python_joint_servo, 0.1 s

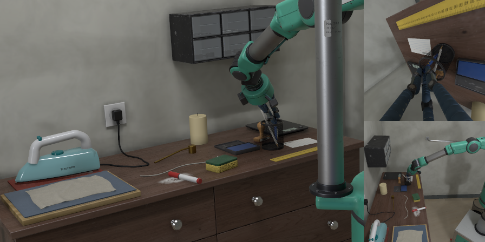R joints -37 24 71 24 -50 46 -12, 893 450 114, 63 -22 -74, -75 8 -66, 12. Torso joints 164. Camera -1256 156 631, 93 28 -23, 27 -96 -7
arm.servo_j([-0.650, 0.421, 1.239, 0.422, -0.874, 0.811, -0.217])
arm.gripper.move(0.012)
torso.move(0.164)

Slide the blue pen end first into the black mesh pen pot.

arm.servo_j([-0.650, 0.420, 1.254, 0.404, -0.871, 0.814, -0.222])
arm.gripper.move(0.026)
